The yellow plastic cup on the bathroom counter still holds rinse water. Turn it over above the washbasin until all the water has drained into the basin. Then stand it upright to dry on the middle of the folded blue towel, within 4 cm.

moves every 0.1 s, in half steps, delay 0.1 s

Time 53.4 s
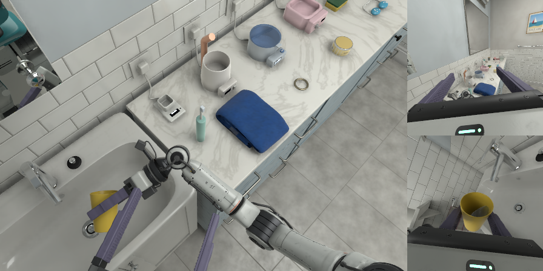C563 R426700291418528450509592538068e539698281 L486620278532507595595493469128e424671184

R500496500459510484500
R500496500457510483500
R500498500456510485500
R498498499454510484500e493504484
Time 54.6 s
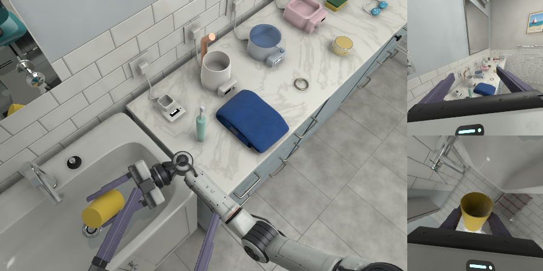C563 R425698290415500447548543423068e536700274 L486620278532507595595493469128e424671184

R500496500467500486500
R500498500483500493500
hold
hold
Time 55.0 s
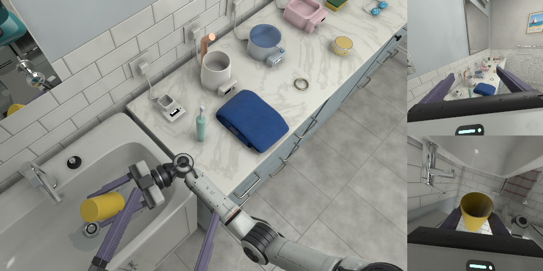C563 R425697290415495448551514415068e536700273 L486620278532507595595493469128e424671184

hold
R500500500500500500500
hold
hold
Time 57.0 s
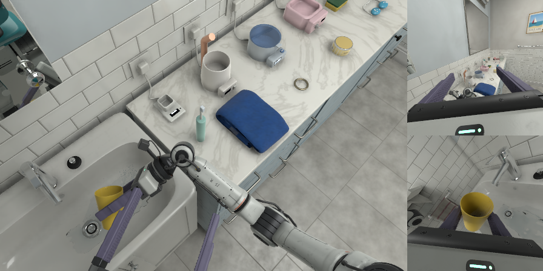C563 R430701293420537453492572569068e543698284 L486620278532507595595493469128e424671184

R577502538567476519500e563508530
R592500544552482513500e577512526
R597498547536490509500e581512519
R597498547524496506500e582510513
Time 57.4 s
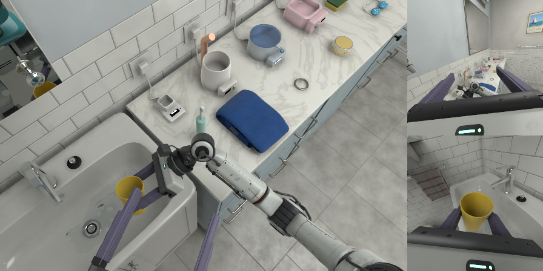C563 R446701301422548461470525592068e557700291 L486620278532507595595493469128e424671184

R597496547516500504500e582508509
R597496547512504502500e579506505
R596496549509506500500e577502501
R596496550504508500500e574498498
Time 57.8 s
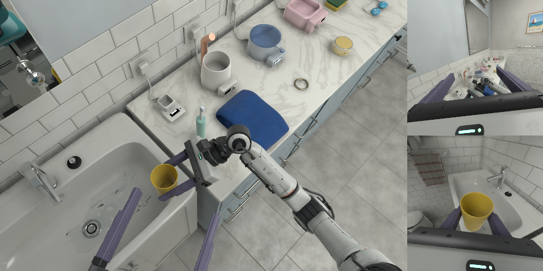C563 R468700311420551469469509595068e575702293 L486620278532507595595493469128e424671184

R595496555504510500500e570494497
R593496558504510500500e564492496
R589496563503508499500e556488499
R586496568503510499500e549486502
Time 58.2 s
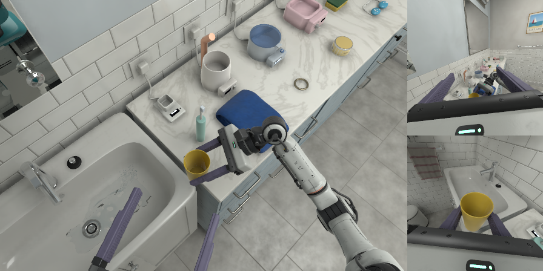C563 R490699323418552477476504597068e591701292 L486620278532507595595493469128e424671184

R580496574503510499500e544484504
R577496577503510499500e535480508
R574496582503512499500e525478512
R569496586503512499500
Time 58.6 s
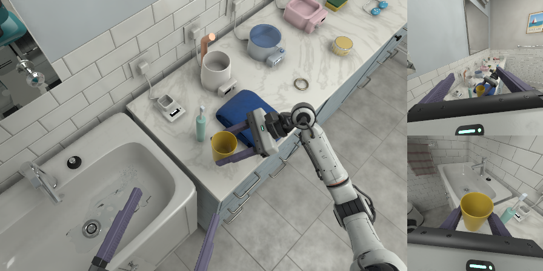C563 R508698339416553485483502599068e600697293 L486620278532507595595493469128e424671184

R562496591503512499500
R555498594501512498500
R553502595500512500500
R552508597500514500500e489466533
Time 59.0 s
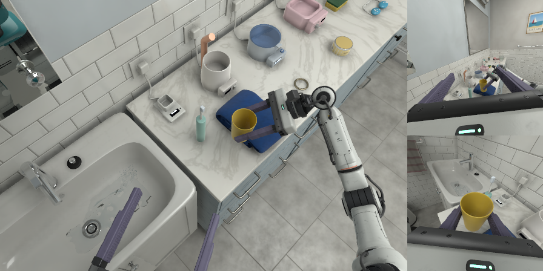C563 R522698359415553492491501600068e603690299 L486620278532507595595493469128e424671184

R549522593501514498500e483466532
R543534583501512498500e482466529
R531546560501508498500
R517550535501506498500
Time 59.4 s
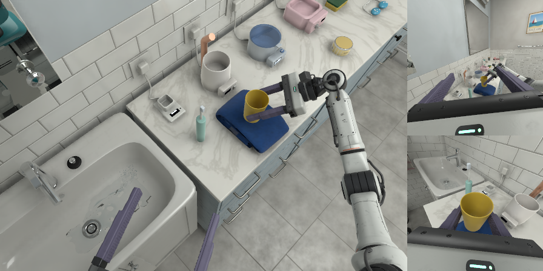C563 R532701377415553499499501600068e600681306 L486620278532507595595493469128e424671184

R506542517
R502530505
R500516500
hold
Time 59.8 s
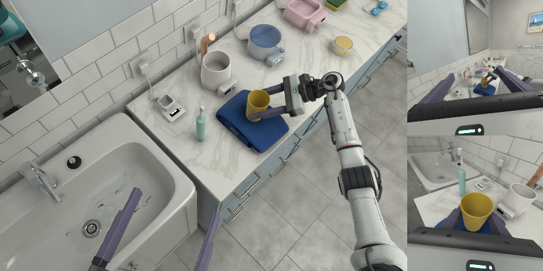C563 R536710384415553502502501600068e598680308 L486620278532507595595493469128e424671184

hold
R498502499500500500532
hold
hold
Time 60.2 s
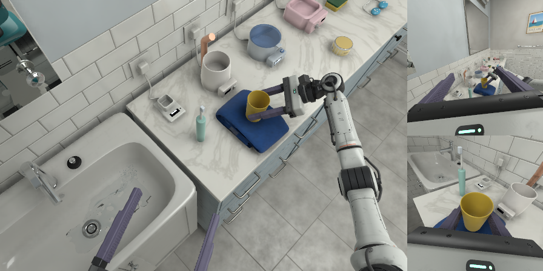C563 R536711384415553502503500600068e598680308 L486620278532507595595493469128e424671184

hold
hold
R500500500
hold
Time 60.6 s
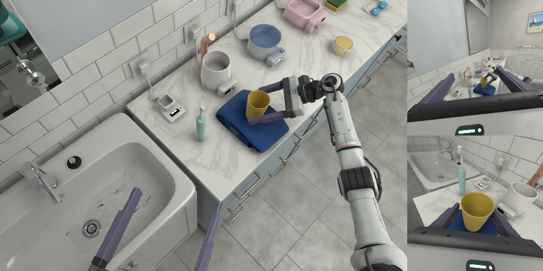C563 R536711384415553502503500600100e598681308 L486620278532507595595493469128e424671184

hold
R506494501500500500528
R518486501
R532472500
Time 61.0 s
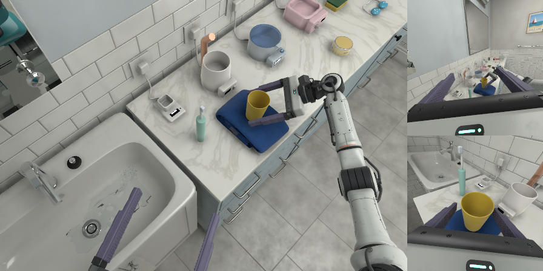C563 R536711384415553502503500600110e598680308 L486620278532507595595493469128e424671184

R547456498
R557442497
R561432497
R558428498
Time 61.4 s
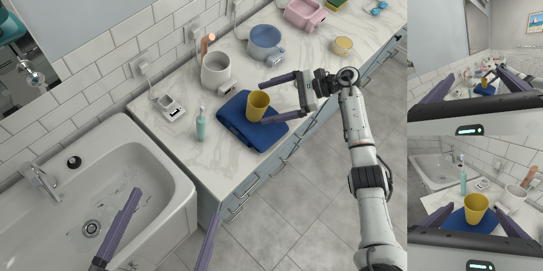C563 R545703384415553502503500600128e604676308 L486620278532507595595493469128e424671184

R551432499e518464510
R539444499e511470509
R528460499e508476507
R518476501
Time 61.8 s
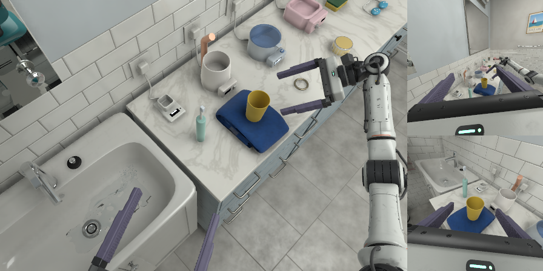C563 R558687383415553502503500600128e609669309 L486620278532507595595493469128e424671184

hold
hold
hold
hold
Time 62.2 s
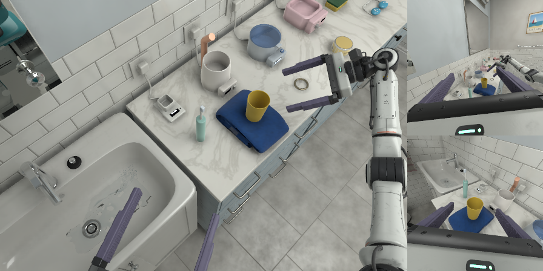C563 R560684383415553502503500600128e609667309 L486620278532507595595493469128e424671184

hold
hold
hold
hold
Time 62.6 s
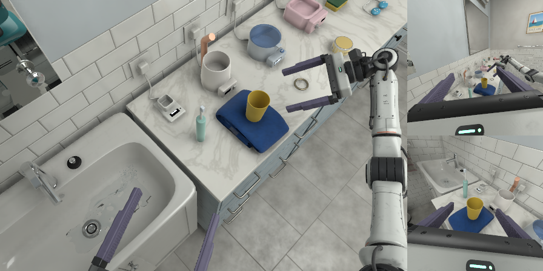C563 R560684383415553502503500600128e609667309 L486620278532507595595493469128e424671184

hold
hold
hold
hold
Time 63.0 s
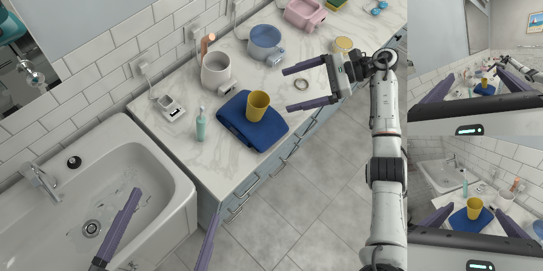C563 R560684383415553502503500600128e609667309 L486620278532507595595493469128e424671184

hold
hold
hold
hold
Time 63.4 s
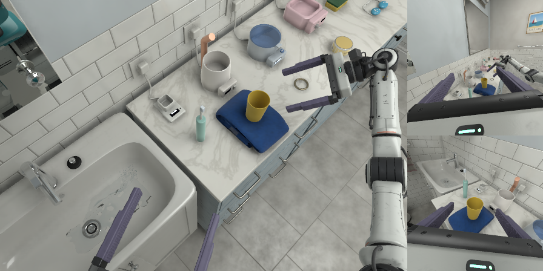C563 R560684383415553502503500600128e609667309 L486620278532507595595493469128e424671184

done
